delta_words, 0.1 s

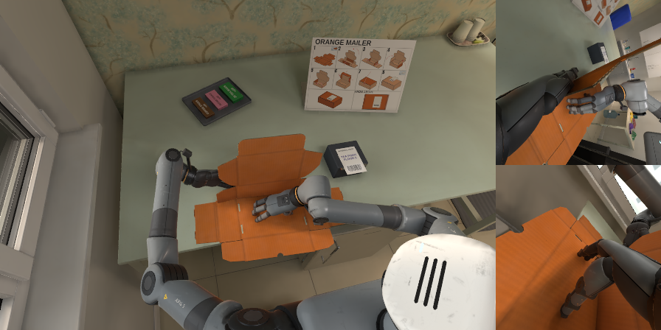R 106 923 400, -5 99 16, -99 -3 -13, 96, tips 15 -13 121, 29 106 123, 6 111 124, -18 106 121. L -34 816 430, 74 5 -67, -53 -57 -63, 28, tips 57 -104 74, 33 -142 97, 6 -153 102, -21 -140 102. Base. Camera 1938, 1 84 55, 100 -2 0

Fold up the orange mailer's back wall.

R right 1 down 5 near 2 tipaway 6t501500500i500499500m500497500r500500500 L right 1 down 9 near 15 tipaway 7 cw 4 tipleft 3 open 1t500500500i500500500m500500500r500501500 B500500500
